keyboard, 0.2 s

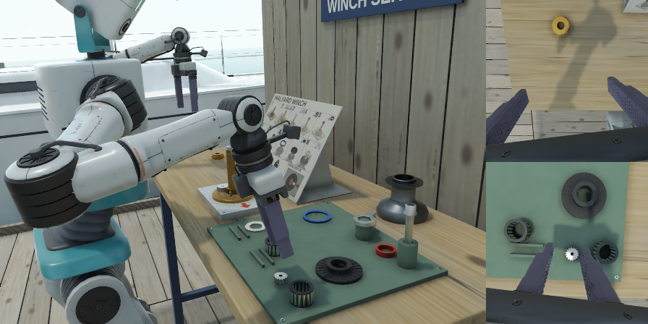R 51 357 660, 24 97 8, 28 1 -96, 43. L -226 210 1510, 0 100 0, 51 0 -86, 128. Base. Camera 429, -1 28 96, 100 5 0

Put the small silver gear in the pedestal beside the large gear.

R> a4 f19 s11 q2
